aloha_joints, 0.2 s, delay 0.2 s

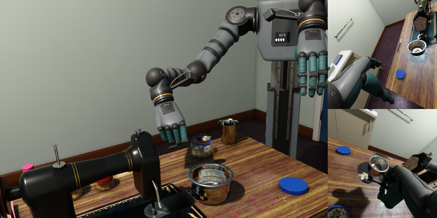R joints 40 31 -3 60 -121 76 145, 556 -288 85, -3 22 -98, 90 43 7, 0, tips 18 37 105, 19 54 107, 6 45 63, -10 43 56, -22 42 51. L joints 87 21 -74 101 53 -95 72, 496 12 253, 0 0 -100, -100 0 0, 96, tips 15 12 123, 21 -106 124, 4 -106 125, -13 -107 122, -28 -104 102. Torso joints 715. Camera 1282 -79 450, -89 -32 -31, -32 95 -7
[1.513, 0.373, -1.300, 1.755, 0.926, -1.660, 1.262, 1.00, 0.015, 0.012, 0.123, 0.021, -0.106, 0.124, 0.004, -0.106, 0.125, -0.013, -0.107, 0.122, -0.028, -0.104, 0.102, 0.697, 0.538, -0.049, 1.056, -2.110, 1.320, 2.528, 0.00, 0.018, 0.037, 0.105, 0.019, 0.054, 0.107, 0.006, 0.045, 0.063, -0.010, 0.043, 0.056, -0.022, 0.042, 0.051, 0.715]

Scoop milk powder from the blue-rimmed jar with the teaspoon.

[1.513, 0.372, -1.300, 1.755, 0.926, -1.660, 1.263, 1.00, 0.015, 0.012, 0.123, 0.021, -0.106, 0.124, 0.004, -0.106, 0.125, -0.013, -0.107, 0.122, -0.028, -0.104, 0.102, 0.822, 0.414, -0.139, 0.916, -2.369, 1.092, 2.836, 0.00, 0.020, 0.051, 0.098, 0.022, 0.040, 0.097, 0.006, 0.045, 0.063, -0.010, 0.043, 0.056, -0.021, 0.041, 0.052, 0.715]
